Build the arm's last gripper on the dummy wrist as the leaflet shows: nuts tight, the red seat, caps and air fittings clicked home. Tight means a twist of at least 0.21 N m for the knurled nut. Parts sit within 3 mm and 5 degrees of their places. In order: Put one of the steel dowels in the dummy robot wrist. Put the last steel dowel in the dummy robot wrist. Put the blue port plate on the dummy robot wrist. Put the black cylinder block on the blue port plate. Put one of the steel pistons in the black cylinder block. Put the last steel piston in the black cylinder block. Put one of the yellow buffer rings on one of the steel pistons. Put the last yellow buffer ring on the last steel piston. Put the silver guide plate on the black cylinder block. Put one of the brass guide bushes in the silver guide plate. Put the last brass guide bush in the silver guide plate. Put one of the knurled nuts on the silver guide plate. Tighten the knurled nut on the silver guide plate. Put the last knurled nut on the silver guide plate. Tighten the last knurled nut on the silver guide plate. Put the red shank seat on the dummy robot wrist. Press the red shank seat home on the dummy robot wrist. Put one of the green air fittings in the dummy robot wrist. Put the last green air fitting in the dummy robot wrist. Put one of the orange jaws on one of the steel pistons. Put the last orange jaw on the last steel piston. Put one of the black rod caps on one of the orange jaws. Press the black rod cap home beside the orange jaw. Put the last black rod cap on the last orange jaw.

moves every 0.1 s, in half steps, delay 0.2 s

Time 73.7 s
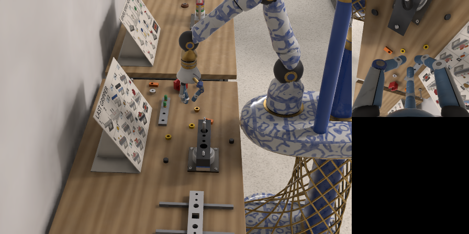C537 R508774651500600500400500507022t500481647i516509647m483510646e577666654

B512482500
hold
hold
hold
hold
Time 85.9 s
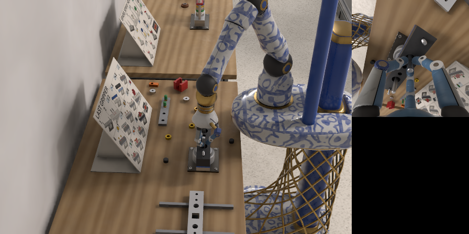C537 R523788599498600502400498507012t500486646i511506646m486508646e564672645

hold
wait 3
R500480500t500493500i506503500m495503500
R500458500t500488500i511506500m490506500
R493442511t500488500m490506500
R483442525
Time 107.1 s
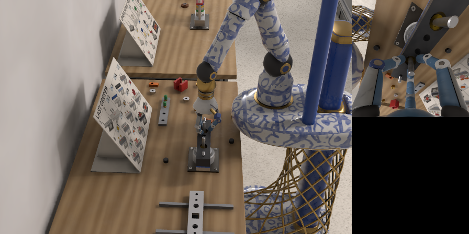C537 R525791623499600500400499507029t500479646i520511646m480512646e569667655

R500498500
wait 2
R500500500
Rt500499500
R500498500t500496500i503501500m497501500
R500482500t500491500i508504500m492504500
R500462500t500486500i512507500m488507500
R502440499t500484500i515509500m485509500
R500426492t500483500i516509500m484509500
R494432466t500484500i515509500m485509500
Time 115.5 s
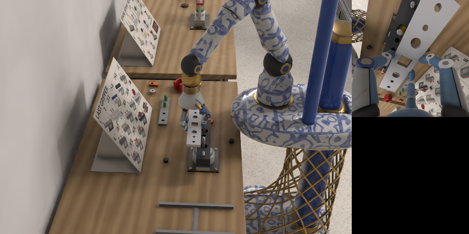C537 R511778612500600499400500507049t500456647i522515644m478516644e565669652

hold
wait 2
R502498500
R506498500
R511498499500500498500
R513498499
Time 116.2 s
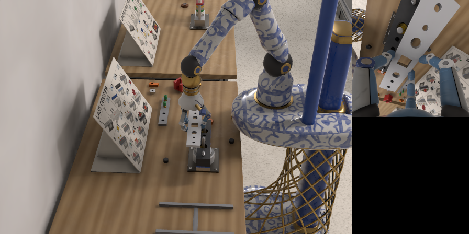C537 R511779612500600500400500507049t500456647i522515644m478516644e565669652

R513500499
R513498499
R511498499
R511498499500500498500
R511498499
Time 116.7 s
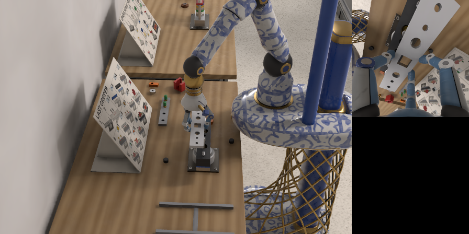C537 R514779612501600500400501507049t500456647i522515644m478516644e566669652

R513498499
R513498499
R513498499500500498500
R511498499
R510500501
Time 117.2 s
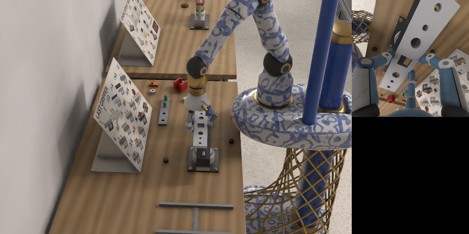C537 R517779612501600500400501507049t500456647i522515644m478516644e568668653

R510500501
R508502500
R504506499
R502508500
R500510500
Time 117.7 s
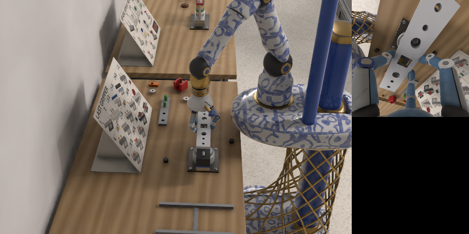C537 R520780611502600501400502507049t500456647i522515644m478516644e569668653

R500510500
R500510500
R500508500
R500508500
R502508500
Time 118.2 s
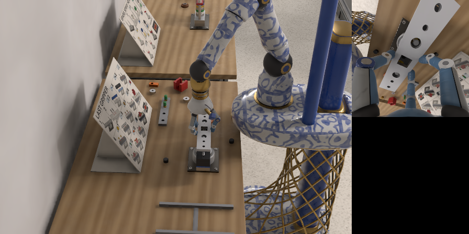C537 R520783611502600501400502507049t500456647i522515644m478516644e567669652

R502510500
R500510502
R500510502
R500508500
R500508500
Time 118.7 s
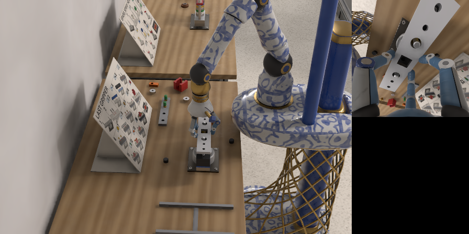C537 R520786611502600501400502507049t500456647i522515644m478516644e566669651

R500508500
R500510500
R500510500
R502510500
R502508500
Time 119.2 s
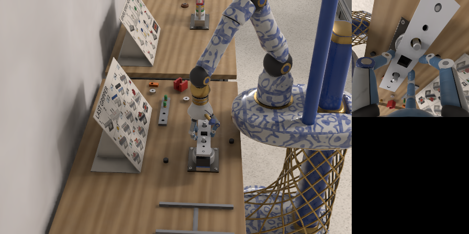C537 R520789611502600501400502507049t500456647i522515644m478516644e564670650

R500508500
R500508500
R500506500
hold
R500498500t500531490i499482497m502482496
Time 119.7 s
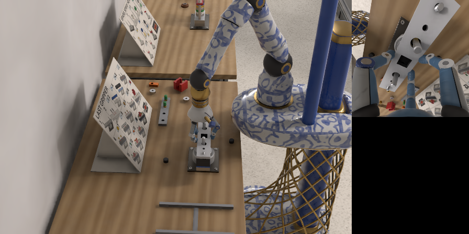C537 R520791611502600500400502507049t500456647i522515644m478515644e563671649

hold
hold
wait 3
R502498500
R502496500500500502500
R502496500
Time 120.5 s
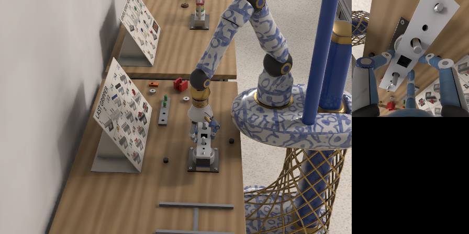C537 R520791611502600500400502507049t500456647i522515644m477515644e563671649

R501496502
R503498503
R504500501
R504502501
R502504500i498481495
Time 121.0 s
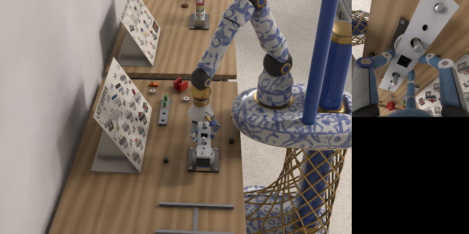C537 R520791612501600500400501507049t500456647i522515645m478516644e564671649

R502504500
R504506501
R504508501
R500498500
R502498500
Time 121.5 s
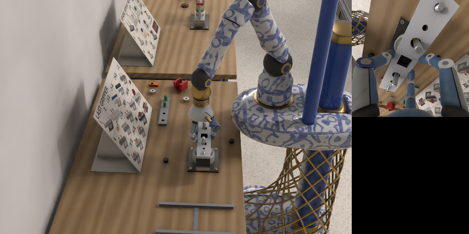C537 R520791612500600500400500507049t500456647i522515644m478516644e563671649

hold
hold
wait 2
R504480501
R501460502499500498500
R491444502
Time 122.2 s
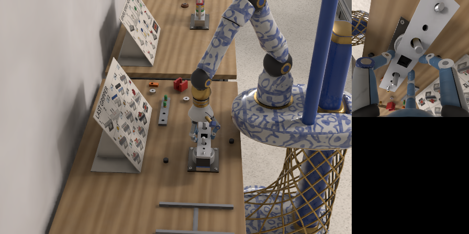C537 R520791612501600500400501507049t500456647i522515645m478516644e563671649

R479440501500500498500
R467458502500500498500
R458480502500500498500
R465494501500500498500
R479496501
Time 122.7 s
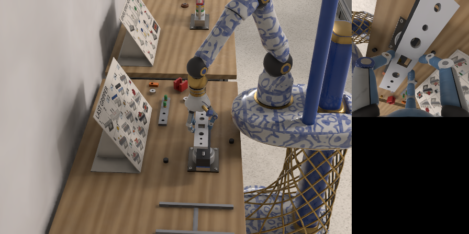C537 R516780612502600500400502507049t500456647i522515645m478515645e567668653

R491498502
hold
hold
hold
hold
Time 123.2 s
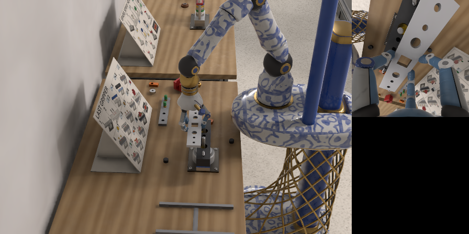C537 R511779612503600500400503507049t500456647i522515645m478515645e564670652

R504498499
R508498500
R511498499
R511498499
R511498499
R511498499
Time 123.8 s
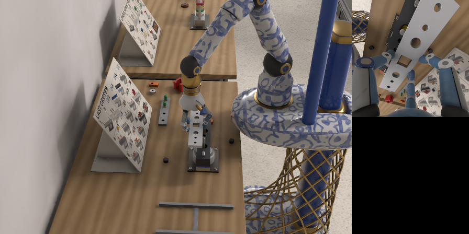C537 R512779612503600500400503507049t500456647i522515645m478515645e564670652

R513498499
R512500501500500502500
R510498501
R511498499
R513498499
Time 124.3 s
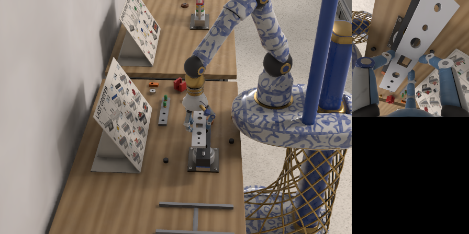C537 R515779612502600500400502507049t500456647i522515645m478515645e566669653

R513498499
R511498499
R511500499
R510502501
R508504500
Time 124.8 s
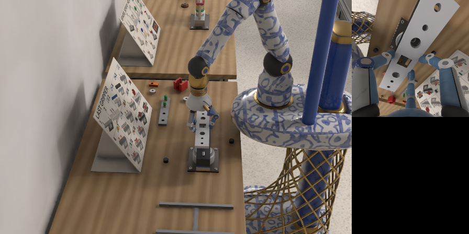C537 R519779611502600500400502507049t500456647i522515645m478515645e568668653

R504506501
R500508500
R500508500
R500508500
R500510500
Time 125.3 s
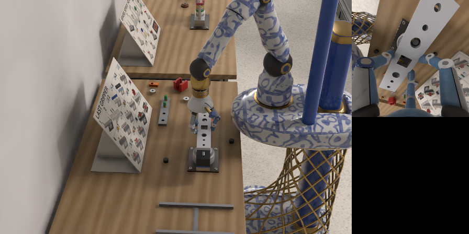C537 R520781611502600500400502507049t500456647i522515645m478515645e568668653

R500510500
R500508500
R501508502
R501508502
R500510500
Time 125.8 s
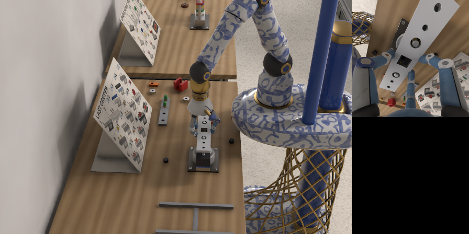C537 R520784611502600500400502507049t500456647i522515645m478515645e567669652

R500510500
R500508500
R500508500
R500510500
R500510500
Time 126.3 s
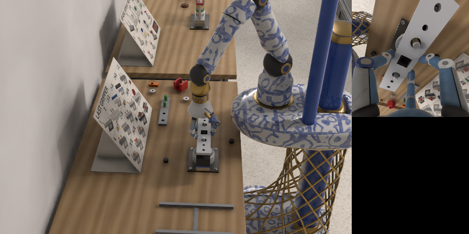C537 R520787611502600500400502507049t500456647i522515645m478515645e565670651

R500508500
R500508500
R500508500
R500508500
R500510500
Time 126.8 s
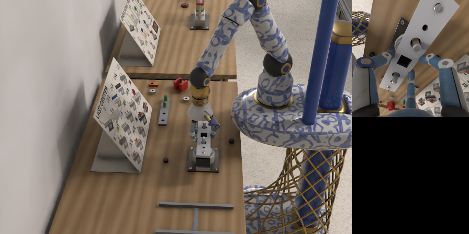C537 R520790611502600500400502507049t500456647i522515645m478515645e563671650

R500508500
R500502500500500502500
hold
hold
R500498500
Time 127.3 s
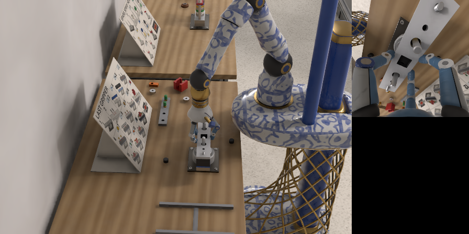C537 R520792611501600499400501507049t500456647i522515645m478515644e562671649

hold
hold
hold
R500498500
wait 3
Rt500529491i497484496m503484496
R500502500t500515497i497495499m503495499
Rt500499500i501500500m499500500
R500502500i501500500m499500500
Rt500498500i502500500m498500500
Rt500499500i503500500m497500500
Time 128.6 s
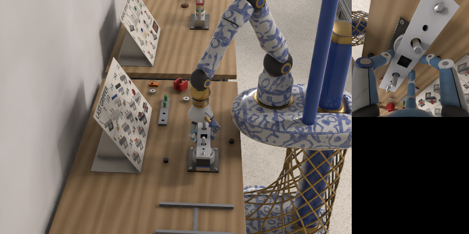C537 R520792611501600499400501507052t500454647i522517645m478517645e563671649

Rt500497500i504501500m496501500
Rt500493500i515505501m485505501
Rt500495500i518507501m482507501
Rt500499499i513505501m488505501
Rt500503500i505502501m495502501
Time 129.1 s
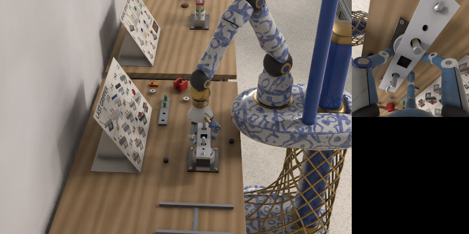C537 R520792611501600499400501507068t500448647i531519646m468520645e562671649

Rt500504500
Rt500505500
hold
hold
hold
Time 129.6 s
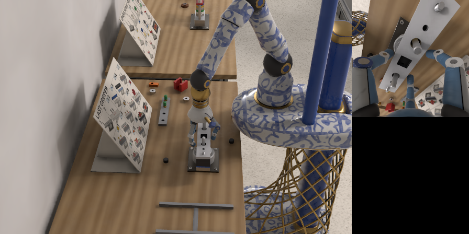C537 R520792611501600499400501507077t500452647i540523647m460523647e562671649

R500480500t500503500i497498500m503498500
R500458502t500509500i492495500m508495500
R501440513t500501500i490494500m510494500
R499434527t500501500i494496500m507496500
R502452558t500507499i493496498m507496498
R502476589t500502500i498499500m502499500
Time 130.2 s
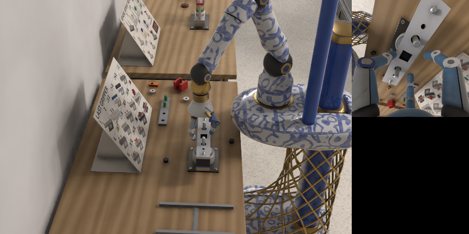C537 R520786612501600499400501507066t500458647i535520647m464521647e567668652

R502498604t500505500i498499500m502499500
R504512606t500504501
R504520606
R504522606t500505500
R504522606t500508498i490494497m510494497
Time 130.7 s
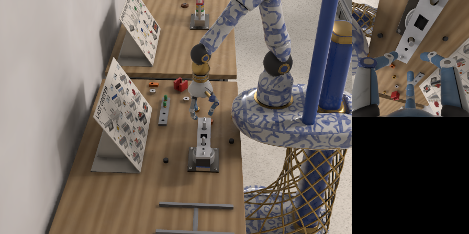C537 R520779634501600499400501507053t500463647i528516646m471517646e577664662

R504522606t500502499i499500500m501500500
R504522606
R504522606t500498501
R504522606504500501500
R504522606
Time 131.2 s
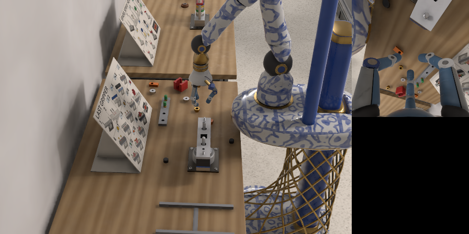C537 R521785663501600498400501507044t500469646i525515646m475515646e577664668

R504522606
R502522608i501500500
R503524608
R504524606
R502522606
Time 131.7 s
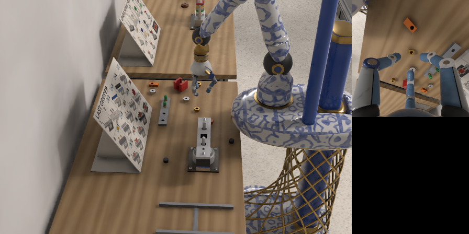C537 R522791691500600499400501507047t500468647i527516646m473516646e571665675

R504522606
R503522608
R504524606
R503526602
R503528596
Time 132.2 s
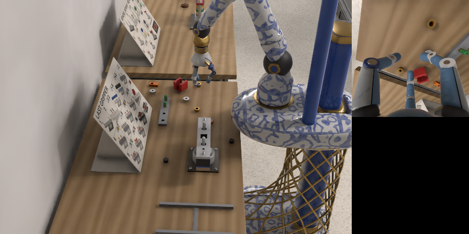C537 R524797719500600499400501507047t500468647i528516646m473516646e563671687

R501534577
R500538556
R501534529
R499528510
R500518500
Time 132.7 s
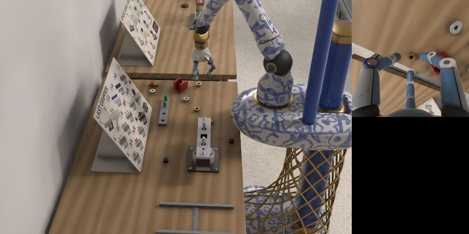C537 R524806741500600499400501507048t500468647i528516646m473516646e556679702

R500506500502498500500
R500500500
hold
hold
hold
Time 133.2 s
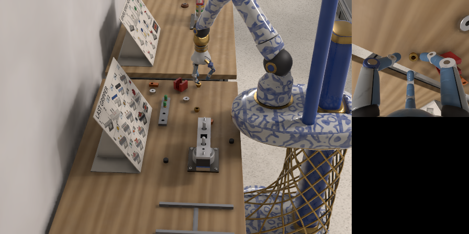C537 R524810743500600500400500506048t500468647i528516646m473516646e555682704

R496506499t500505500i496498500m503498500
R492514500
R490524499500502500500t500505500i496498500m503498500
R492528500t500503500i496498500m503498500
R494526499t500503499i497498499m503498499
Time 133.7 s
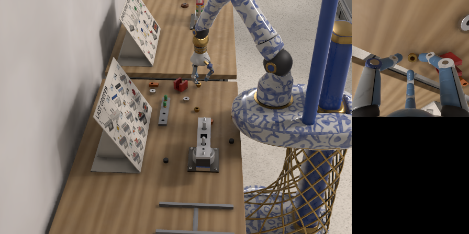C537 R523812743500600500400500506041t500473647i525514646m475515646e554683705

R498520500t500510496i488493495m511493495
R500514500t500501500i499499500m501499500
R502508500t500506499i493496498m507496498
R502504500t500495502i505503503m496502503
hold
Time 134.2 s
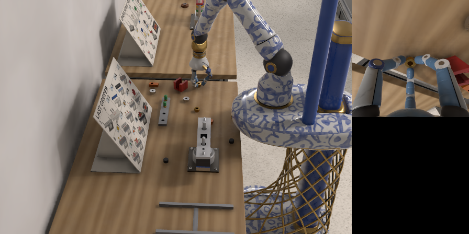C537 R522818743500600500400500507026t500479645i518510645m482511644e550687707

R500500500i505503502
hold
Rt500502500i498499500m502499500
Rt500504500i496498500m504498500
Rt500504500i496497500m504498500
Rt500504500i496497500m504498500
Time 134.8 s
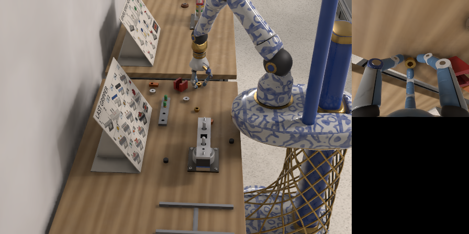C537 R522818743500600500400500507033t500475646i521512647m479512647e550687708

Rt500504500i495497500m504498500
Rt500504500i495498500m504498500
Rt500501500i498499499m502499499
Rt500507497i490494495m510494495
Rt500513493i482490489m518490489
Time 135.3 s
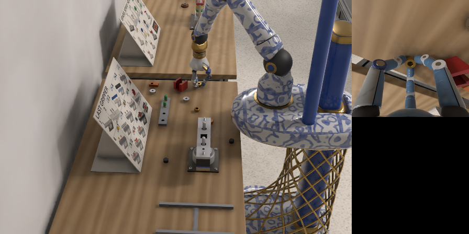C537 R522818743500600500400500507021t500481647i516509648m484509647e550687708

Rt500518490i477487485m523487485
Rt500517491m522488486
hold
Rm521487487
hold
